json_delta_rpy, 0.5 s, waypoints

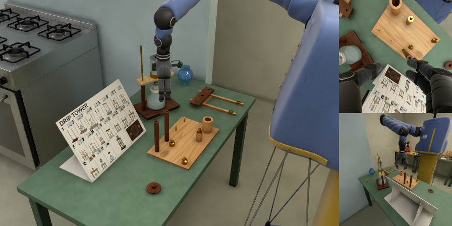R 696 -71 253, 0 -1 -100, -53 85 -1, 58, tips 0 -44 177, 15 37 178, -15 37 178. Base. Camera 11 1191 1136, 38 -73 -57, -89 -46 0

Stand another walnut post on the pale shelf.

{"arm": {"position": {"x": -30.3, "y": 31.8, "z": -43.6}, "rotation": {"roll": 0.3, "pitch": 0.0, "yaw": 0.0}, "grip": 0.31, "thumb": {"thumb_x": 0.0, "thumb_y": 7.3, "thumb_z": -0.3}, "index": {"index_x": 0.0, "index_y": -2.7, "index_z": -0.3}, "middle": {"middle_x": 0.0, "middle_y": -3.5, "middle_z": -0.1}}, "base": {"forward": -0.1, "left": 0.8, "turn_left": 0.0}}
